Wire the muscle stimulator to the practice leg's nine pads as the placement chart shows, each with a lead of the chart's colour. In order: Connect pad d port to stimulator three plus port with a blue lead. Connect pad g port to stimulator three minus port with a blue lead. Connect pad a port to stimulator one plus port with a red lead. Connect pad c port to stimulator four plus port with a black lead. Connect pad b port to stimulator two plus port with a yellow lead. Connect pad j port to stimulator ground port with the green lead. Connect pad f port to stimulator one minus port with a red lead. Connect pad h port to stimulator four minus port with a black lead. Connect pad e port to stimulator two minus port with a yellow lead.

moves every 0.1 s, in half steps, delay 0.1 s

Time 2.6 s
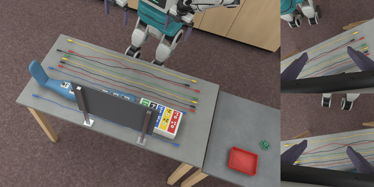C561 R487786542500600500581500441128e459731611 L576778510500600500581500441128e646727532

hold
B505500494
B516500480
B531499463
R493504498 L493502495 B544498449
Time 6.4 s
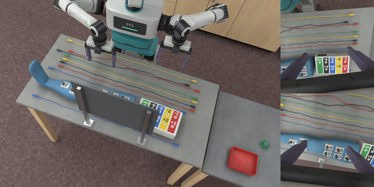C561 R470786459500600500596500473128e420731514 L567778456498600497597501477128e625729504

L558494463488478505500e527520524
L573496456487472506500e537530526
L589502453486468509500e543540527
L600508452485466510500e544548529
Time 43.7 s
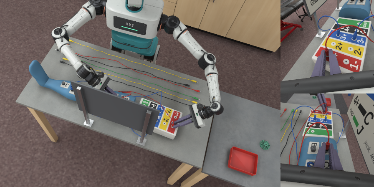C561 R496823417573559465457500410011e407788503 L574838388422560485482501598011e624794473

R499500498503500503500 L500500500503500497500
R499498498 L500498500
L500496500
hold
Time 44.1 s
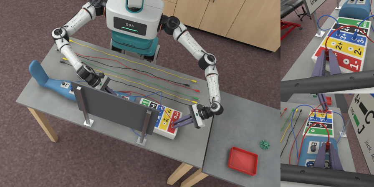C561 R496823417572560467458501409011e407787502 L574838388422561486482500598011e624794473

hold
R497498500498500501510 L500496500500500500510
R497498500498500501509 L500496500500500500508
hold
hold
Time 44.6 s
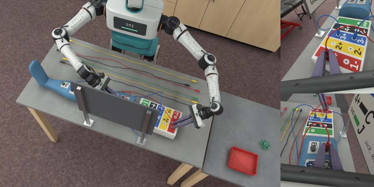C561 R496823416572561466458500409020e407787502 L574838388423562486482500598011e624794473

R501500502 L501500502
hold
R492486506 L510490502
R474458516503500503500 L524468504500502497500
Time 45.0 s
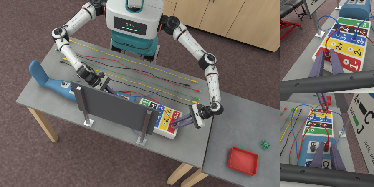C561 R495822417572561466458500409020e406786503 L575837388422561486482500598019e624793473

R455434524505500512500 L535452508498504488500
R444422533508500519500 L538448508498506476500
R439422542510498525500 L538448508499508470500
R432428550513498528500 L536448506497508468500
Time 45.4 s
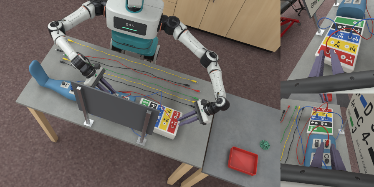C561 R486808423565569469458499409020e403777506 L582827390430570487485503599019e625788473

R429440558513498528500 L538452508497508468500
R426454568513498528500 L539454512499508467500
R421472575513498528500e478452539 L541458518499508467500
R421492580514498530500 L543466527497508468500
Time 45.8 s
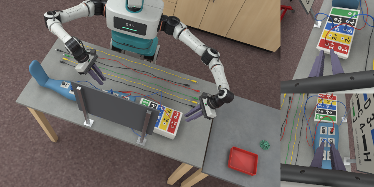C561 R468796438547585477459498409020e398761514 L592815393451586490494508599019e624778472

R422510582514498530500 L542480535497508468500
R427524581513498528500 L537498545499508467500
R425534579513498528500 L531512550497510468500
R427542578514498530500 L527522552497510468500
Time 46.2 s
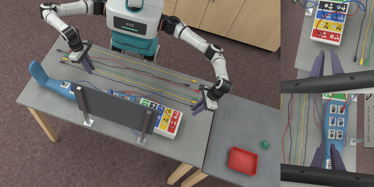C561 R452800456528595485460498408020e392759524 L600814402472596490502511599019e630776478

R430548575514498530500 L523530551499508470500
R430554573514498530500 L519534549500508469500
R429556571514498530500e479506541 L516538549500508469500
R430558570513498528500 L515540547499508470500
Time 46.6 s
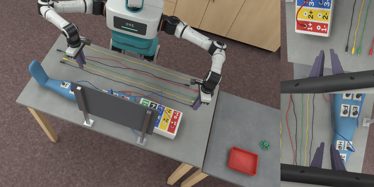C561 R436811472507600495462498408020e387761533 L605821413496599490511511599019e636777486

R432560569513498528500 L515540544499508470500
R434562567513498528500 L514542543500508469500
R432562566513498528500 L513546541499508467500
R433562563513498528500 L514548540497508468500
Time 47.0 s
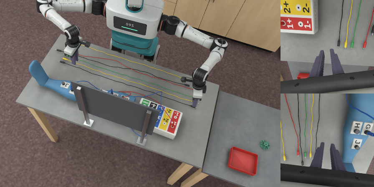C561 R421824487486599503464498407020e383765542 L608831422519597487520509598019e639779490

R434564562513498528500 L514550535499508470500
R433566560513498528500 L513552531499508470500
R433568557513498528500e490522526 L513552525499508470500
R435568556513498528500e495520517 L511548520499508467500
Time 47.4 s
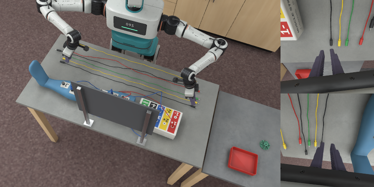C561 R407839500465593512466499406020e380771548 L611842429540590483527506596019e640781491

R444562546512500527500 L510542512499508470500
R460552530509500524500 L507538505497508471500
R478534518507498518500 L504528502498506478500e485504476
R492514506 L500512500500502490500e491500486
